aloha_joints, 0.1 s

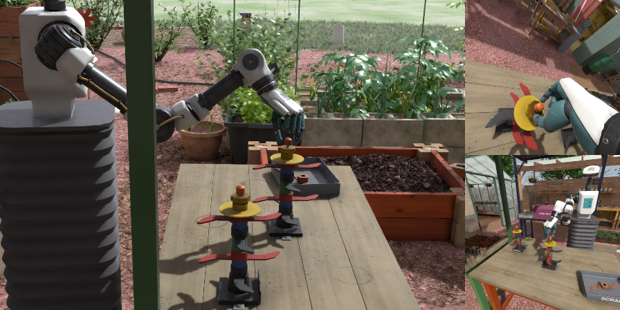R joints 47 9 80 -13 -95 28, 607 -360 260, 0 -1 -100, 79 -61 0, 17, tips 15 24 124, 15 70 125, 6 43 74, -10 41 65, -21 39 59. Torso joints 448. Base. Camera 194 -2081 788, 15 94 -31, 99 -15 1
[0.820, 0.159, 1.397, -0.232, -1.662, 0.483, 0.18, 0.015, 0.024, 0.124, 0.015, 0.070, 0.125, 0.006, 0.043, 0.074, -0.010, 0.041, 0.065, -0.021, 0.039, 0.059, 0.448, 0.000, 0.000, 0.000]

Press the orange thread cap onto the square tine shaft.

[0.828, 0.159, 1.399, -0.233, -1.672, 0.480, 0.18, 0.016, 0.024, 0.124, 0.015, 0.069, 0.125, 0.006, 0.043, 0.074, -0.010, 0.040, 0.066, -0.021, 0.039, 0.060, 0.448, 0.000, 0.000, 0.000]
